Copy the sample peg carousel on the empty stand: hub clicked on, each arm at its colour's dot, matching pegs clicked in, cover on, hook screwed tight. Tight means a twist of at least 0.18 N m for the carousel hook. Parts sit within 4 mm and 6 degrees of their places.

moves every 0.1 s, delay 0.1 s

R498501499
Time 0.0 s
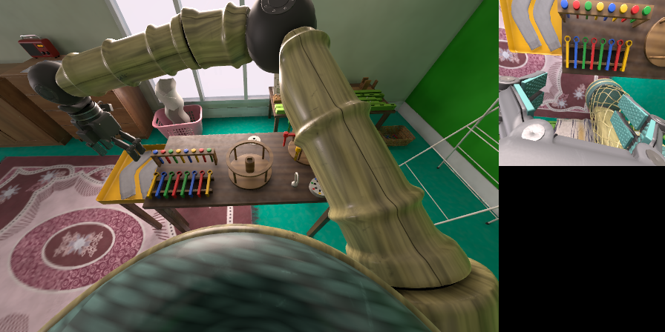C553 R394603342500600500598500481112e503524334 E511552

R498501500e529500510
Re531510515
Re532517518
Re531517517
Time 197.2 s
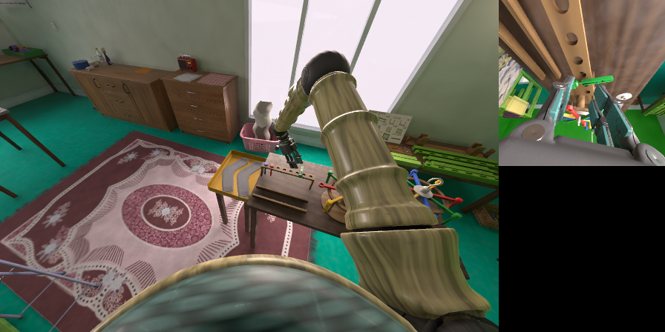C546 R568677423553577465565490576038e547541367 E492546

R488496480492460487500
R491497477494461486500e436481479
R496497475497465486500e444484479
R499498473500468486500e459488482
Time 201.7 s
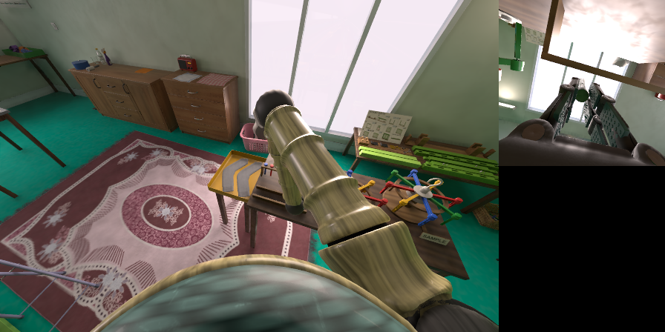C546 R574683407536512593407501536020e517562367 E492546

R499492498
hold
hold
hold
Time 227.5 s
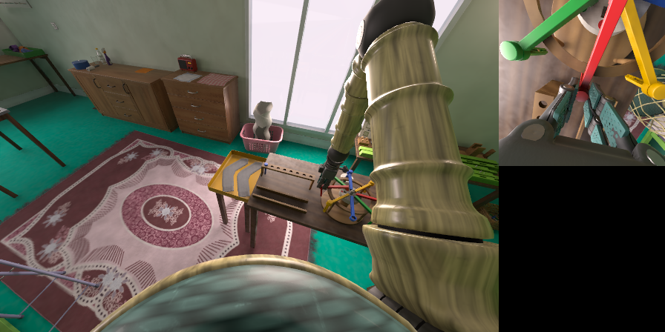C546 R599684390501600500463501407020e569515356 E492546

R497488500
R497489500
R498493500
R499498501
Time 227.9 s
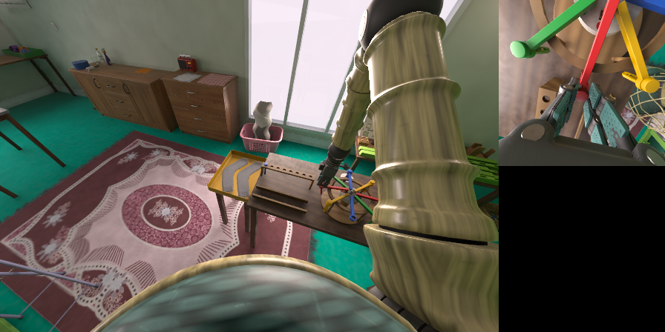C546 R598679391500600501463501407020e568511354 E492546

hold
hold
R500503499
R500505499
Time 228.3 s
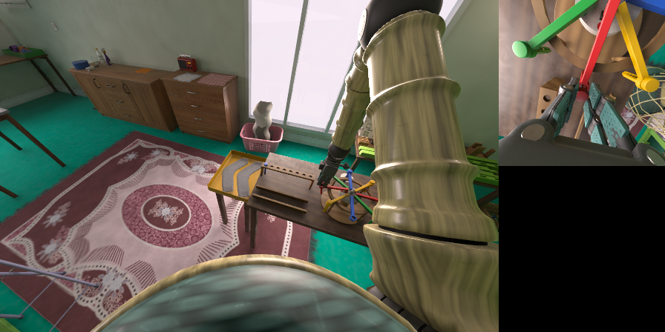C546 R598679391500600500463501407020e567511354 E492546

R501506500
R501507500
R501507499
R501506499500500500512
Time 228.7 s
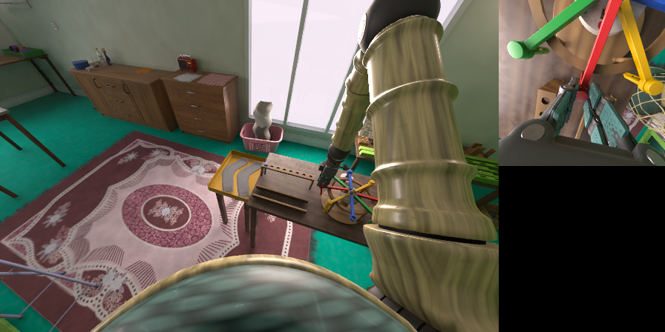C546 R598681391500600500463500407020e568513355 E492546

hold
hold
hold
hold
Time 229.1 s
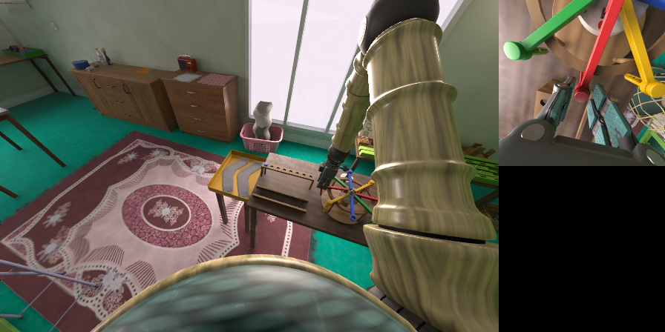C546 R599682390500600500463500407032e569514355 E492546

hold
R500493499
R502486499500500499496
R511485495499500495500
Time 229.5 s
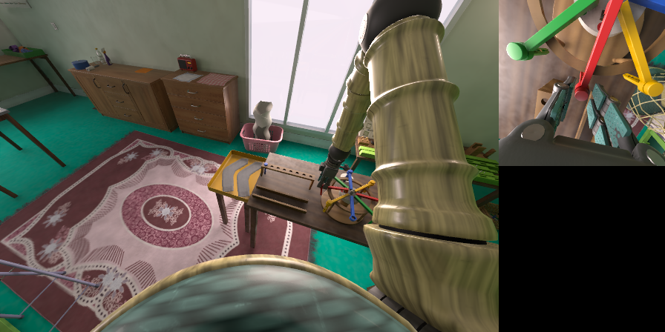C546 R599680390500600500463500407032e568513355 E492546

R521489490497500491500
R527493487496500489500
R529496487496500488500
R526497488497500489500
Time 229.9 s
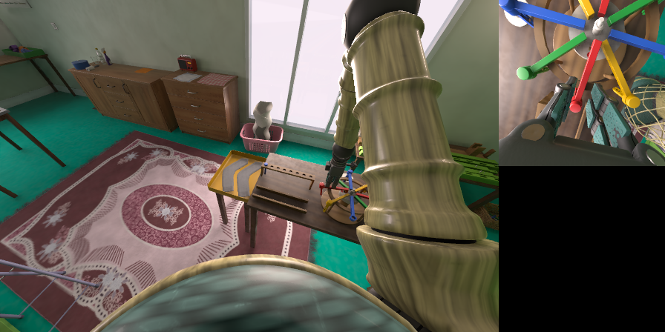C546 R609675386513599497464502407028e559511355 E492546

R519498491498500491500
R510501495
R503503498499500498500
R501503500
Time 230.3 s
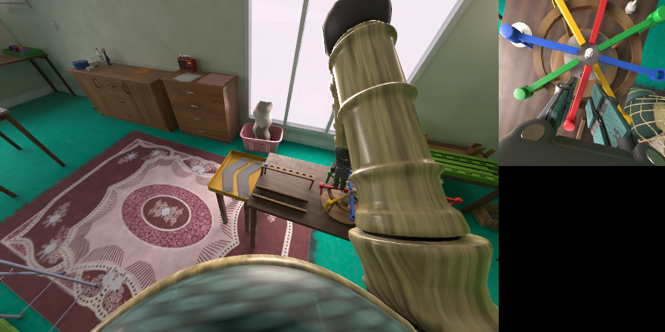C546 R616675383523597494464503407028e550515357 E492546

R500502500
hold
hold
R502504500
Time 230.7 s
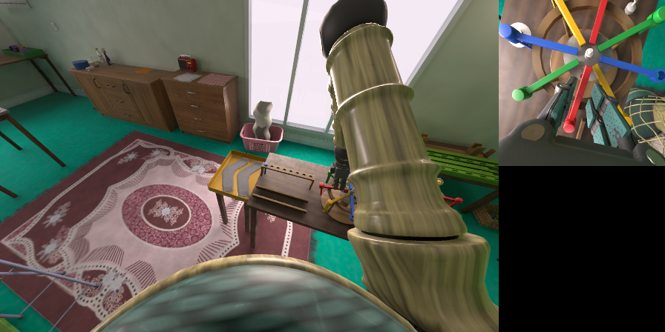C546 R616675383523597494464502407028e549516357 E492546

R504507499499501500500
R504509499499501501500
R504510500
R503509499
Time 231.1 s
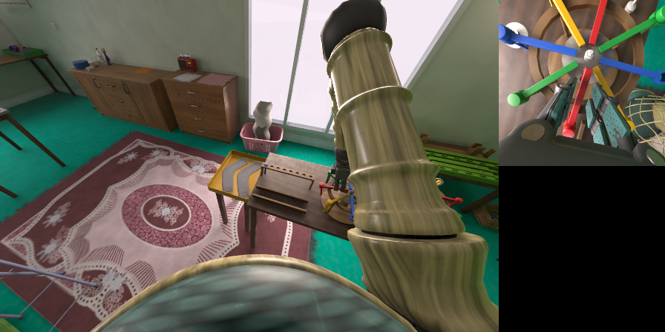C546 R617678383522597492463501407028e550518358 E492546

R501508499
hold
R500502500
R500500500500500500472
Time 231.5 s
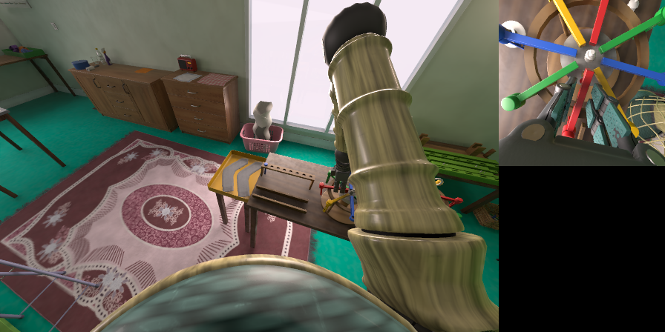C546 R618680383522597492463501407028e552520359 E492546

hold
hold
hold
hold
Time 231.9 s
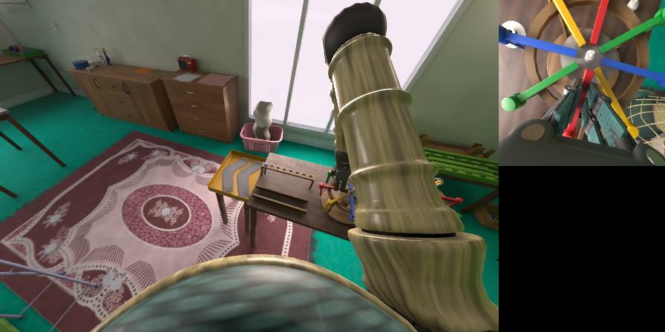C546 R618680383522597492463501407011e552520360 E492546

R500498499500500501500
R500496499501500503500
R501494500503499508500
R503494501504498513500
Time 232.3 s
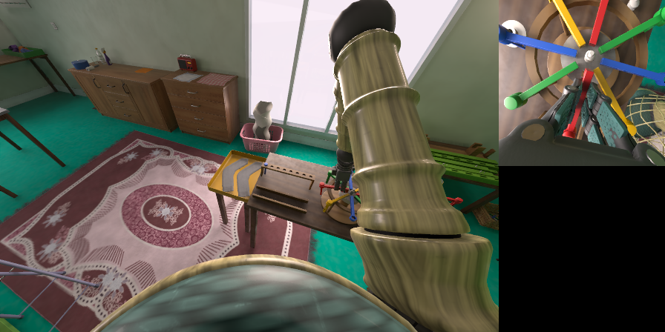C546 R618679382521598493463501407011e555518358 E492546

R504494501505499514500
R502496501504499512500
R500498500503499507500
R499500500501500503500
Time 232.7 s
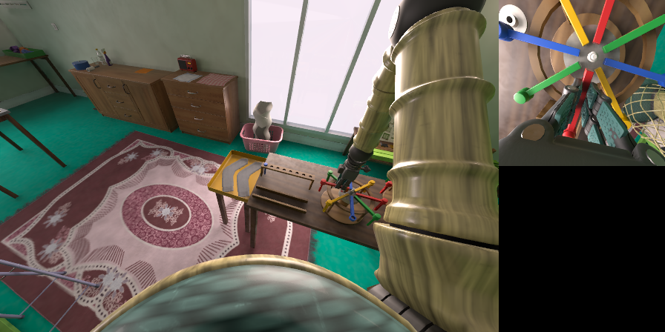C546 R619677383501600500465500406011e579510351 E492546

hold
hold
hold
hold
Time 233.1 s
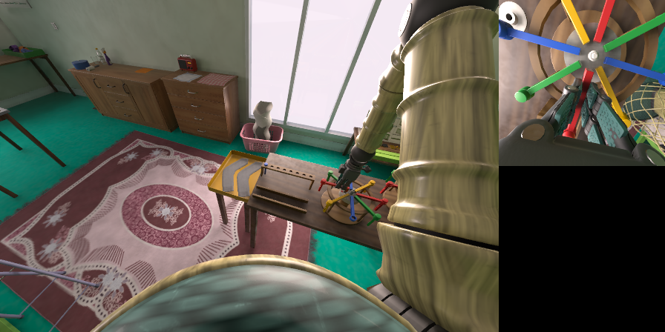C546 R619677383500600500465500406011e584509349 E492546

hold
hold
hold
R500501499
hold
